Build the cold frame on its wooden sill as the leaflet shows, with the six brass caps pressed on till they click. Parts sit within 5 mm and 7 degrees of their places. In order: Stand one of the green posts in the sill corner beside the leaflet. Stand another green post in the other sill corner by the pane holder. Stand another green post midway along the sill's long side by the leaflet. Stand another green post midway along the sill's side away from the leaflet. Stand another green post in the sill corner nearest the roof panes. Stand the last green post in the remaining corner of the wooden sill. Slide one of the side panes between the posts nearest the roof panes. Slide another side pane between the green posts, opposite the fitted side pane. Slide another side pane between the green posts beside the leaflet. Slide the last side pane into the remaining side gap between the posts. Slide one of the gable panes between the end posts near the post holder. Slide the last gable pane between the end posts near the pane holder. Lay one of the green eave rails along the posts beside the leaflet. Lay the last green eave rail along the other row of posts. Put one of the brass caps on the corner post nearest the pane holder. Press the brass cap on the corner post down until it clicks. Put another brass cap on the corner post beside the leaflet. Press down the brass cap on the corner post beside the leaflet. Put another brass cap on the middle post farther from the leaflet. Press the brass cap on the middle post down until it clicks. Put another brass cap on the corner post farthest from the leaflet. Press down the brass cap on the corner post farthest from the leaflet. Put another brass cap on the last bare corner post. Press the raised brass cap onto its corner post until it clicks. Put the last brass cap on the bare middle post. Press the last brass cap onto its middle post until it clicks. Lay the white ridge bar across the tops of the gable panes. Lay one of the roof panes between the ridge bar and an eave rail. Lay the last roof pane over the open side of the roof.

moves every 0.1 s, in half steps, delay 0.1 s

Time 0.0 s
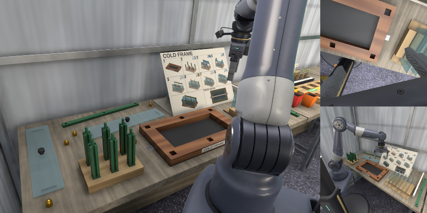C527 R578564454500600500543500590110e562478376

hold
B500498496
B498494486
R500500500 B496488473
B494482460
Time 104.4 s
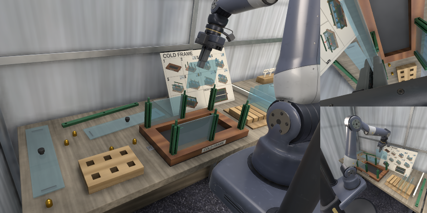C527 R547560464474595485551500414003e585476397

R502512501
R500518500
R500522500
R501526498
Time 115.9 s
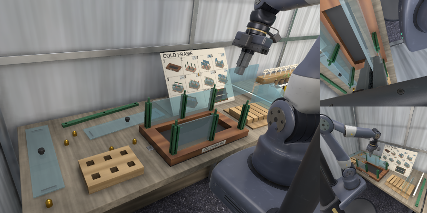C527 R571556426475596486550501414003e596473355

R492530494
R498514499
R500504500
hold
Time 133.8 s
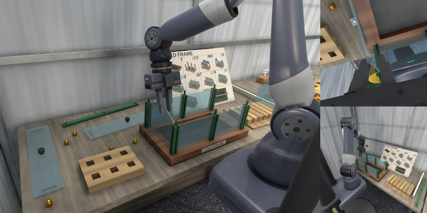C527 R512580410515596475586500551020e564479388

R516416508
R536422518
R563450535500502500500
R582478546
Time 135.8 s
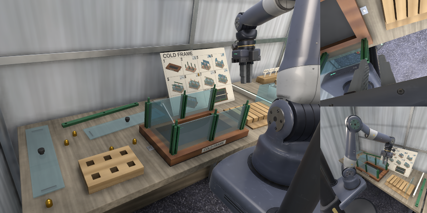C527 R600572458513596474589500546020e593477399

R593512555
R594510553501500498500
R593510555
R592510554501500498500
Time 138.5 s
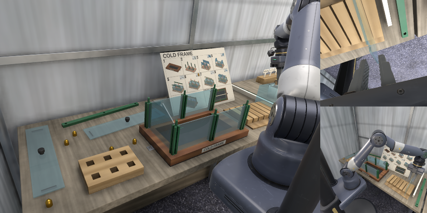C527 R653585488513596474589500545020e616498431

R501540498
R501528498
R500512500
hold
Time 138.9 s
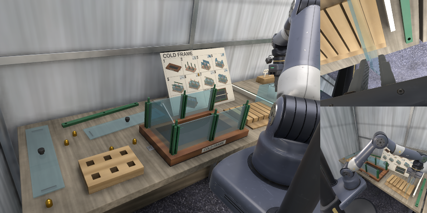C527 R653592488513596474589500545020e617500433

hold
R499498497500502500480
hold
hold
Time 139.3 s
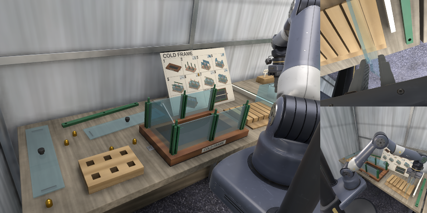C527 R653592488513596474590500544011e617500433

R498500499
hold
hold
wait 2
R501490498
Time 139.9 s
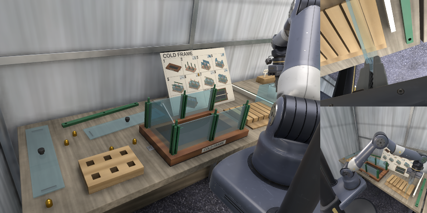C527 R653592488513596474590500544004e617500433

R501476498
R498460499
R495448497
R476446485
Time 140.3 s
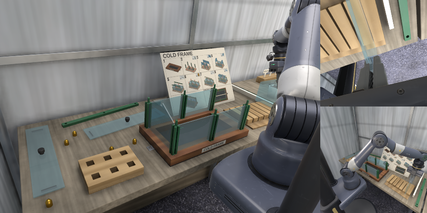C527 R653585488513596474590500544004e616498431

R453448474
R436450463500498500500
R425452457500496500500
R421456457
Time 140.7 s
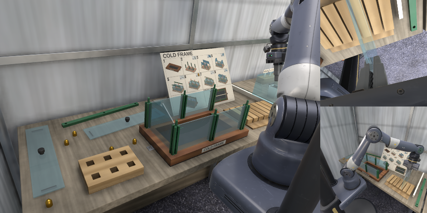C527 R640574481514596474589499546004e608488421

R421460457500498500500
R419458456500496500500
R420458455499496502500
R420460455499498502500
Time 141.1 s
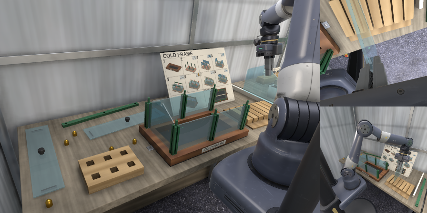C527 R622566472515596475588499548004e600481409

R417460455500498500500
R419462456500496500500
R420462455499496502500
R419464456
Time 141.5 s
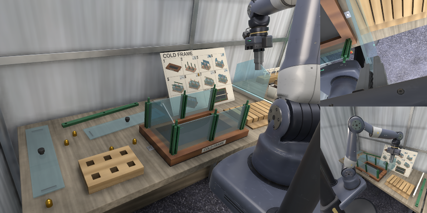C527 R604557462515596475586499550004e594476397

R423466458
R430474462
R440482467
R458494476
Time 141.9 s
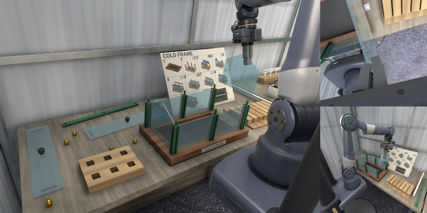C527 R588552454515596475586499550004e591474388

R475502487
R489504495
hold
hold
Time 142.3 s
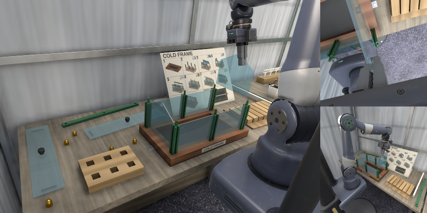C527 R585552452515596475587500550004e591474387

hold
hold
hold
R502500501
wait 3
R503504499
R503510499500498500500
R501518498
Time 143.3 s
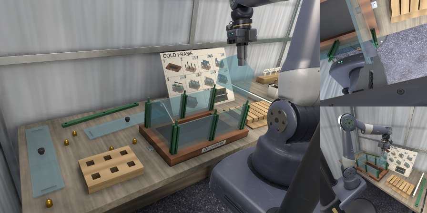C527 R585553452515596475586500550004e591474388

R500522500
R500524500
R501524498
R500520500
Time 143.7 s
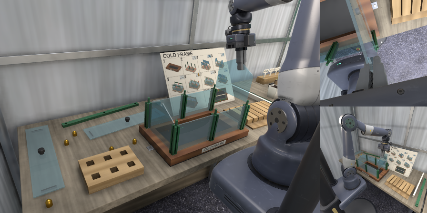C527 R585558452515596475586500551004e590474389

R500514500
hold
hold
hold
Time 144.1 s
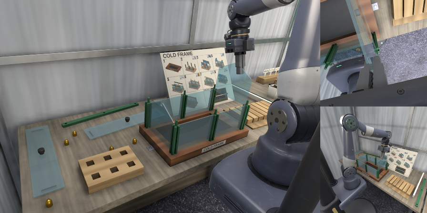C527 R585561452515596475586500551004e590474390

R503514499
R502534501
R500554500
R500568500
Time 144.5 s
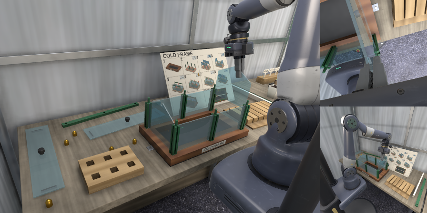C527 R585568452515596475586500551004e590475393

R500574500
R500568500
R501556498
R501540498
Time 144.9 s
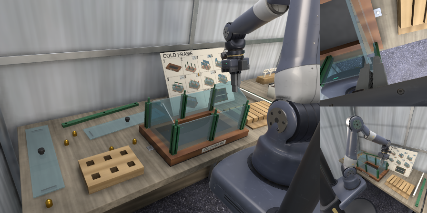C527 R585583452515596475586500551004e588477401

R500522500
R500514500
hold
hold
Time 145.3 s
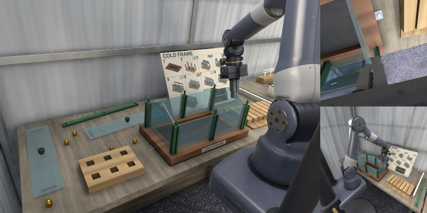C527 R585587453515596475586500551004e588478403

R503502499500500500516
hold
hold
R500498500
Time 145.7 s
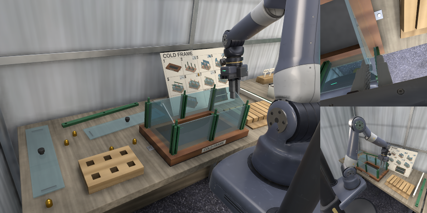C527 R585587453515596475586500551020e588478403

R500496500
R500490500
R501478498500500500514
R501458498
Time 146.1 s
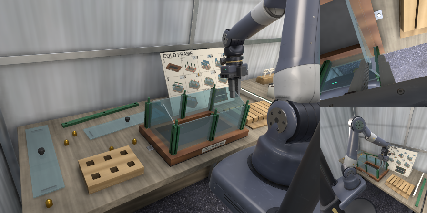C527 R585585453515596475586500551020e588478401

R498440499502504501500
R488426501502508501500
R475422501501512503500
R446446504501518503500
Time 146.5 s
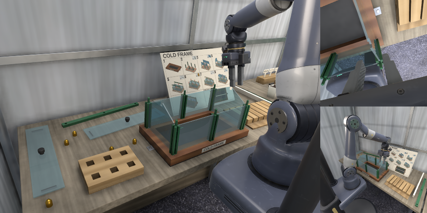C527 R582569453513596475589500546034e589475394

R417478509503524504500
R402506511504528505500
R398518511506534505500
R396524510506536505500
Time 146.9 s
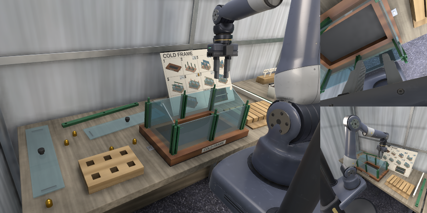C527 R562568455505597477596501526034e585476397

R395526512506536505500
R395528512506536505500
R397526512509536505500
R394526513509536505500
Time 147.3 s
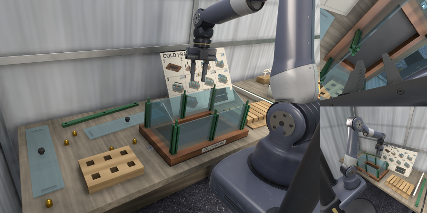C527 R540574458497598481600503500034e577479402

R394526513509536505500
R397528512508536502500
R394526513508538502500
R394526513510538503500
